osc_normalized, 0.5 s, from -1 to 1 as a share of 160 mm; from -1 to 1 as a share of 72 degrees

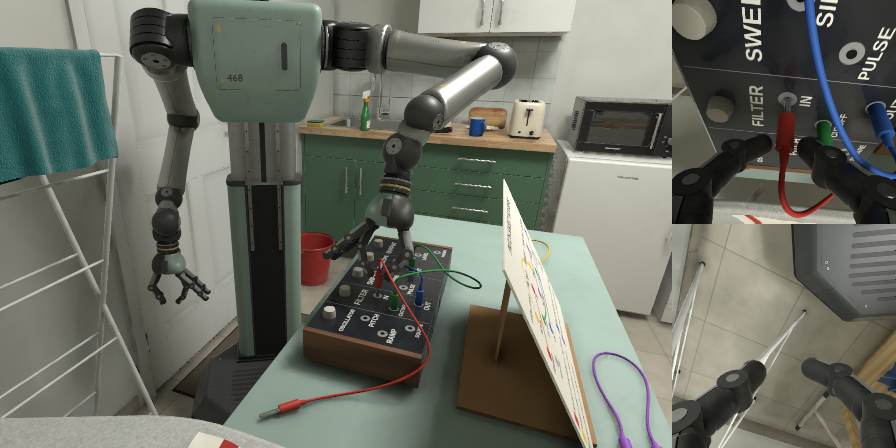R 88 -277 626, 13 -5 -99, 1 100 -5, 25, tips 0 -22 145, 23 102 129, 0 20 147, -23 102 129. L 527 226 914, 37 -24 -89, 50 87 -3, 17, tips 0 19 145, 23 -102 130, 0 -16 147, -23 -102 130. Base. Camera 1199 27 1281, -92 16 -36, 16 99 1

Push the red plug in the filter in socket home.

[0.000, 0.000, 0.000, 0.000, 0.000, 0.000, 0.60, 0.000, 0.000, 0.000, 0.000, 0.000, 0.000, 0.000, 0.000, 0.000, 0.000, 0.000, 0.000, -0.002, -0.002, 0.003, -0.001, 0.003, 0.000, 1.00, 0.000, -0.038, -0.014, 0.000, 0.007, 0.004, 0.000, 0.068, -0.028, 0.000, 0.007, 0.004, 0.000, 0.000, 0.000]
